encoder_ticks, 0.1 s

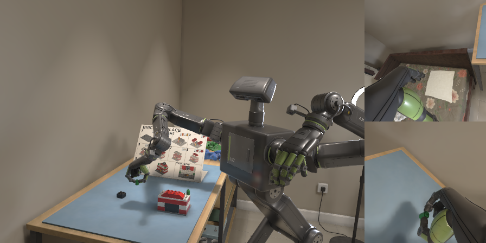R joints 114 46 -119 120 63 -86 115, 472 -241 909, 1 -1 -100, 77 -64 2, 4, tips 18 33 106, 19 59 108, 6 45 63, -10 42 56, -22 42 50. L joints 60 118 -20 123 115 -80 20, 276 403 1133, 0 0 -100, -100 0 0, 96, tips 15 12 123, 21 -106 124, 4 -106 125, -13 -107 122, -28 -104 102. Torso joints 348. Base. Camera 909 902 1410, -49 -85 -18, -87 50 3
3343,2572,688,3410,2764,1066,3354,4,18,33,106,19,59,108,6,45,63,-10,42,56,-22,42,50,2729,3396,1817,3449,3355,1136,2280,96,15,12,123,21,-106,124,4,-106,125,-13,-107,122,-28,-104,102,348,0,0,2048

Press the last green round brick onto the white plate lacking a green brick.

3366,2535,703,3498,2821,1002,3472,0,18,39,103,19,52,104,7,45,62,-10,42,57,-21,41,51,2731,3397,1814,3451,3354,1138,2279,96,15,12,123,21,-106,124,4,-106,125,-13,-107,122,-28,-104,102,348,0,0,2048
